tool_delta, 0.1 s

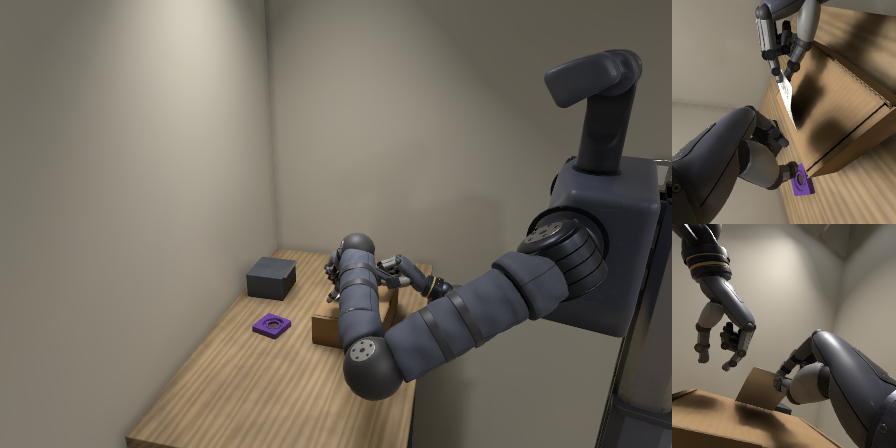R 88 626 1146, -96 28 11, -25 -94 22, 0, tips 15 41 124, 17 52 125, 7 45 64, -10 43 57, -22 41 52. L -8 628 1069, -48 87 15, -29 0 -96, 12, tips 15 -28 124, 16 -66 125, 6 -43 75, -10 -40 67, -21 -39 59. Base. Camera 1618, 0 39 92, 100 0 0

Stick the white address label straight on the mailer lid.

R498483499t501505498i501493497m500500500r500500500l501500500 L504490507500500500500t500500500i500500500m500500500r500500499l500500499 B500500500
